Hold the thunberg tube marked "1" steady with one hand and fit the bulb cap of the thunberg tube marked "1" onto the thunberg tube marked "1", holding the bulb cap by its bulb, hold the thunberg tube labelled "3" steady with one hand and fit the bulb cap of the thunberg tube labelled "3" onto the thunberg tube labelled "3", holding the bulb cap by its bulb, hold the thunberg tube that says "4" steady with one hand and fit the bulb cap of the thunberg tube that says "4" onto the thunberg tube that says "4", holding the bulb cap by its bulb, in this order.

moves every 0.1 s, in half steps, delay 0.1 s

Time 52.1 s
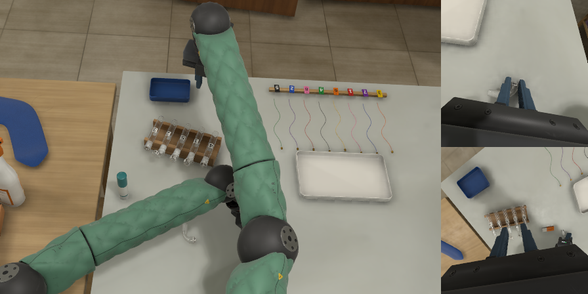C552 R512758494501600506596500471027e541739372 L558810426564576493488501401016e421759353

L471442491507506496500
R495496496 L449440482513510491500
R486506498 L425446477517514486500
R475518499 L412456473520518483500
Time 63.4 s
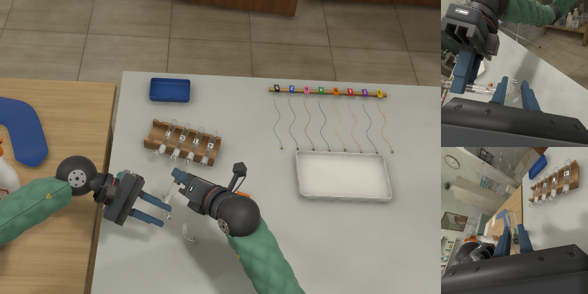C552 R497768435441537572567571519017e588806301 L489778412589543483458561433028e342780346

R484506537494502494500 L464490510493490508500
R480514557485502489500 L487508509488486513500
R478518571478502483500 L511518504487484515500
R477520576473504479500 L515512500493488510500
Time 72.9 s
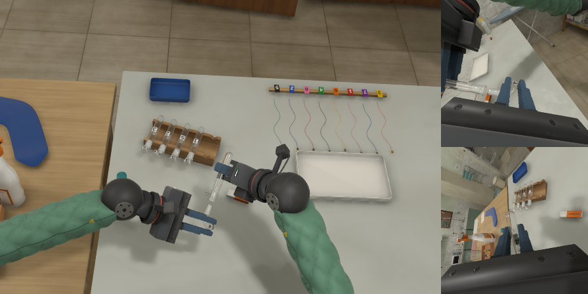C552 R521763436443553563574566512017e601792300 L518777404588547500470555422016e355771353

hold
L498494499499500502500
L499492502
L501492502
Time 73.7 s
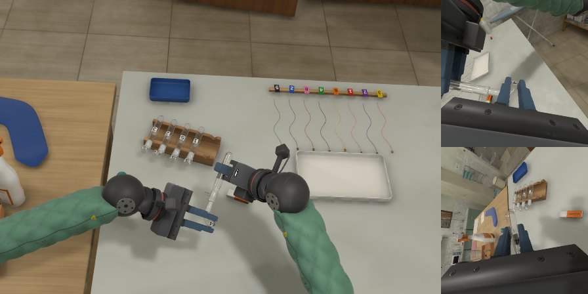C552 R521763436443553563574566512017e601792300 L518775407588547499470555422016e356769354

L501492504
L499494502500500500500
hold
hold
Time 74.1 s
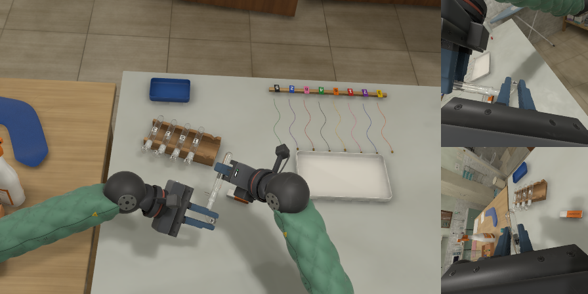C552 R521763436443553563574566512017e601792300 L518775407588548499470555422016e357769354

L500494500
L501492502500502500500
L501490504
L502490507501504498500
L501488509502504499500
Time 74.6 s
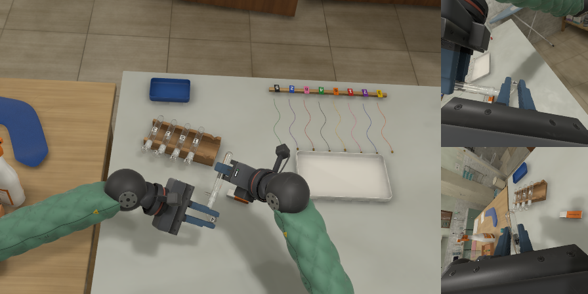C552 R521763436444553563574566512017e601792300 L519774408588548498469554422016e359769355

L500490506503506497500
L499490504501506496500
L500490506502506494500
L501488509502506494500
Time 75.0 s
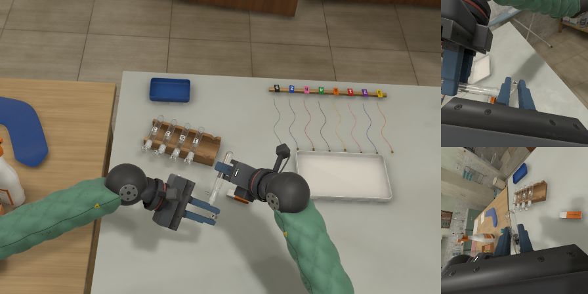C552 R521763436444552564575566512017e601792300 L519773410589546494466556424016e360770354

L501488509
L501486509501504496500
L500486508502504494500
hold
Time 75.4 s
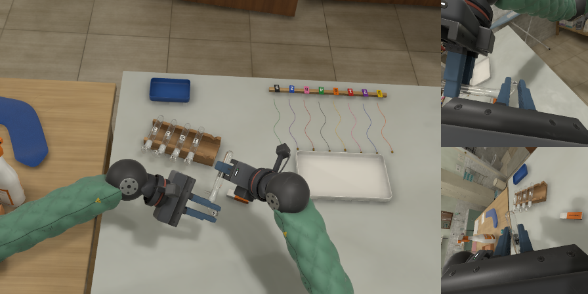C552 R521763436444552564574566512017e600792300 L520772411590543490465556425016e363772354

L497492503
hold
hold
L496496499501498498500
L495498494
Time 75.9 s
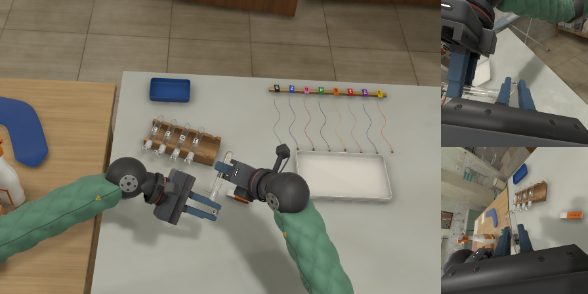C552 R521763436444552564574566512017e600792300 L520772411590543490465556425016e362772354

L494500492501498498500
R499496496500500500500 L494500492498498499500
L496498493
hold
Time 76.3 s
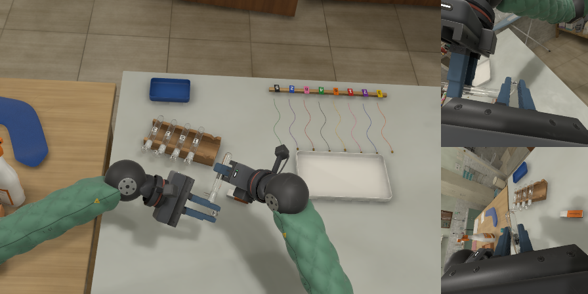C552 R521763436443553563574566511017e600792300 L519772410590542491466556424016e362773353

L495498494
hold
hold
L497496497
L498494499500498500512
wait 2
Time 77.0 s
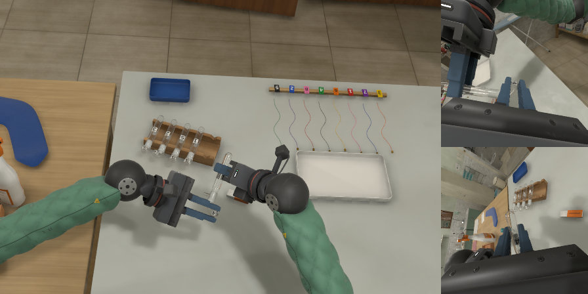C552 R521763436443553563574566512017e600792300 L520772411590542491467556424024e362773354

hold
L494496498
L482488499
R498498501 L465480500501500498504
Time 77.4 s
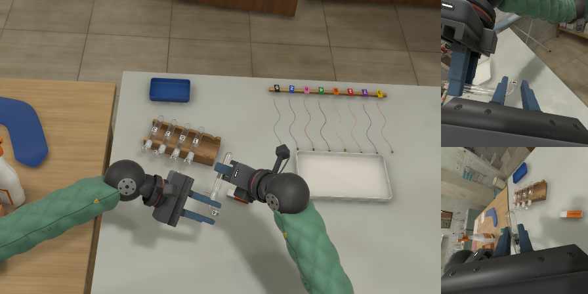C552 R521763436443553564574566512017e601792300 L519772411590542492467556424028e360773353

R495504517497500497500 L446470498
R493512536494502494500 L433464494500500500509
R492522554487504488500 L433458488
R492528567481504481500 L440462484500500500504
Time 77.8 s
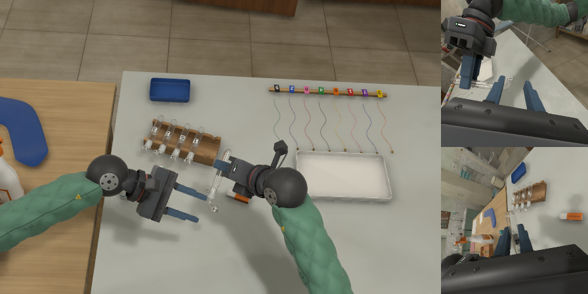C552 R520767443447558561577563507017e597791308 L505765410591542492468556424041e349771352

R493528569475504478500 L455468484
R493530569472506477500 L469476484
R495528565472508475500 L483486488500502500500
R494526559472506475500
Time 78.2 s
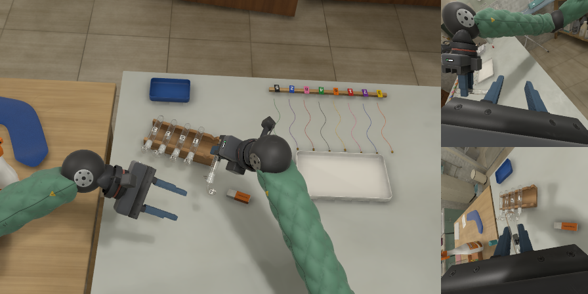C552 R519774459460577549587549493017e588783326 L498760408591542492467556424045e343769351

R496524555472506475500 L499496498
R495524557472506475500
R495526557472506475500
R496528555472506475500
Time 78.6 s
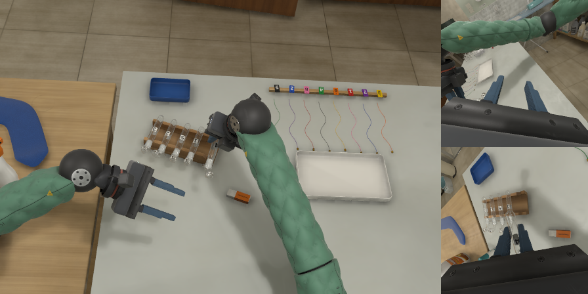C552 R519780471475591534593533482017e575774344 L498760408591542491467556424045e343769351

R496536555472506475500
R494544553474506475500 L497496497
R496560547474506475500e395464570
R498570535477504478500e399476557
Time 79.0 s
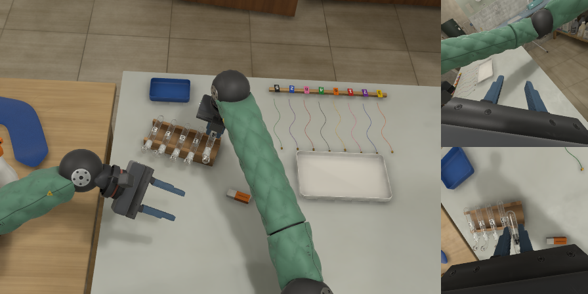C552 R518789483493599514596511474017e558764359 L498760408591542491467556424045e343769351

R499570518486502485500
R498560506 L499496496
R501546498
R499528496500500500510
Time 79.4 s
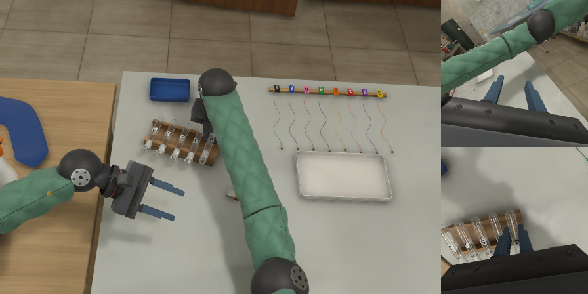C552 R518805487502600505596500472017e551766362 L498760408591542491467556424045e343769351

R497510497 L499496498
hold
hold
hold
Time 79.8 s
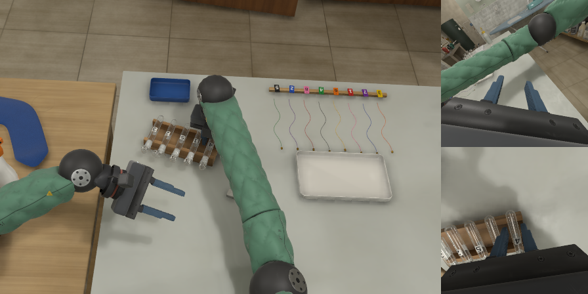C552 R518807487502600505596500472027e550766362 L498760408591542491467556424045e343769351

hold
L499496498
R499496498
R499496498
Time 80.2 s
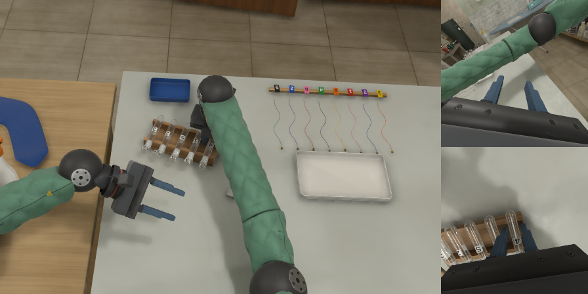C552 R518807487502600505596500472027e550766362 L498760408591542491467556424045e343769351

hold
R499496496
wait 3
R499478498
R497458497
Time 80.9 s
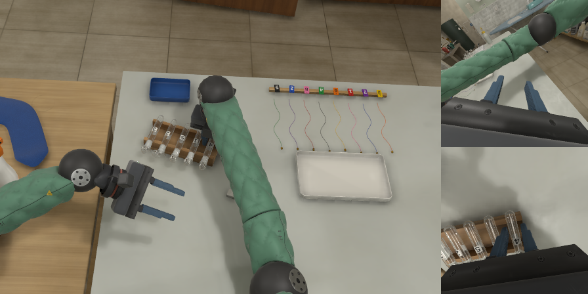C552 R518807487502600505596500472027e550766362 L498760408591542491467556424045e343769351

R497438495 L499496496
R498426493500500500509
R498418493
R497412495500500500512e478466518
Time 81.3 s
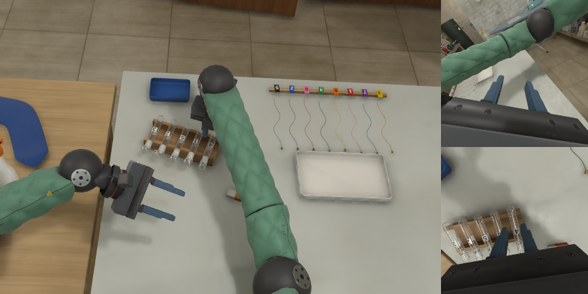C552 R518792486502600505596500471036e552760363 L498760407591542491467556424045e343769351

R497416495
R497430495500500500503
R499446496
R499462496
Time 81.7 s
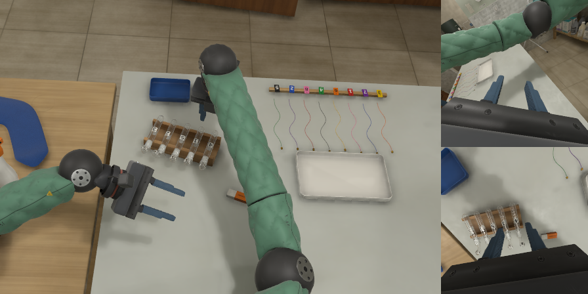C552 R518777486501600506596500472045e552754365 L498760407591542491467556424045e343769351

R499476498
hold
hold
hold
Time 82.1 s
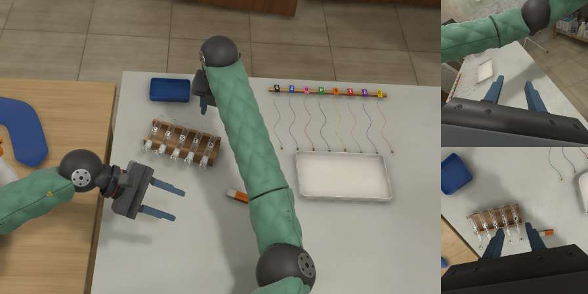C552 R518775486501600505596500472045e552753365 L498760408591542491467556424045e343769351

R497496495
hold
hold
hold
hold
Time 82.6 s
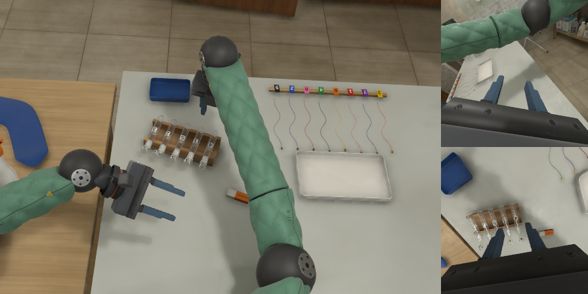C552 R518775486502600505596500471045e552753365 L498760407591542491467556424045e343769351

hold
hold
hold
hold
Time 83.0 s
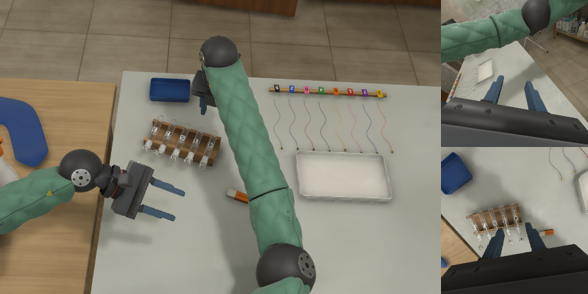C552 R518775486502600505596500472045e552753365 L498760408591542491467556424045e343769351

hold
hold
hold
hold
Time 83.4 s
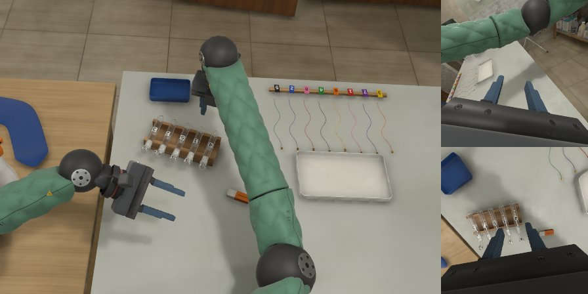C552 R518775486502600505596500472045e552753365 L498760408591542491467556424045e343769351

done
